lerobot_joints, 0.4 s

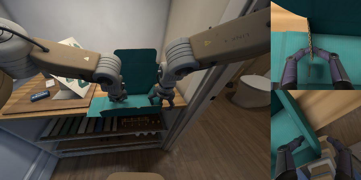R joints 133 3 -127 99 -54 22 -60, 437 -124 35, 19 -5 -98, -44 -90 -4, 64, tips 0 -41 146, 0 39 146. L joints 118 2 -114 96 -69 -7 -75, 494 97 16, 48 4 -88, 19 -98 6, 0, tips 0 -3 142, 0 -17 142. Torso joints 356. Base. Head 1 40. Camera 121 1 414, 76 1 -65, 2 -100 0
{"right_j1.pos": 133.2, "right_j2.pos": 2.7, "right_j3.pos": -126.9, "right_j4.pos": 99.5, "right_j5.pos": -53.9, "right_j6.pos": 22.2, "right_j7.pos": -59.8, "right_grip.pos": 51, "right_thumb_x.pos": 0.0, "right_thumb_y.pos": -40.9, "right_thumb_z.pos": 146.2, "right_index_x.pos": 0.0, "right_index_y.pos": 39.5, "right_index_z.pos": 146.3, "left_j1.pos": 118.3, "left_j2.pos": 2.4, "left_j3.pos": -113.7, "left_j4.pos": 95.9, "left_j5.pos": -69.1, "left_j6.pos": -7.0, "left_j7.pos": -75.2, "left_grip.pos": 0, "left_thumb_x.pos": 0.0, "left_thumb_y.pos": -2.9, "left_thumb_z.pos": 141.8, "left_index_x.pos": 0.0, "left_index_y.pos": -17.1, "left_index_z.pos": 142.3, "t1.pos": 355.8, "forward.pos": 0.0, "left.pos": 0.0, "turn_left.pos": 0.0, "pan.pos": 0.9, "tilt.pos": 40.2}

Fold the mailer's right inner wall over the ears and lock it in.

{"right_j1.pos": 133.4, "right_j2.pos": 3.8, "right_j3.pos": -129.0, "right_j4.pos": 101.3, "right_j5.pos": -51.2, "right_j6.pos": 12.9, "right_j7.pos": -82.7, "right_grip.pos": 49, "right_thumb_x.pos": 0.0, "right_thumb_y.pos": -38.0, "right_thumb_z.pos": 145.3, "right_index_x.pos": 0.0, "right_index_y.pos": 39.2, "right_index_z.pos": 146.2, "left_j1.pos": 116.8, "left_j2.pos": 2.6, "left_j3.pos": -114.6, "left_j4.pos": 95.7, "left_j5.pos": -68.0, "left_j6.pos": -7.8, "left_j7.pos": -75.6, "left_grip.pos": 0, "left_thumb_x.pos": 0.0, "left_thumb_y.pos": -8.5, "left_thumb_z.pos": 139.4, "left_index_x.pos": 0.0, "left_index_y.pos": -4.7, "left_index_z.pos": 140.0, "t1.pos": 354.6, "forward.pos": -0.1, "left.pos": -0.2, "turn_left.pos": 0.0, "pan.pos": 0.8, "tilt.pos": 40.3}
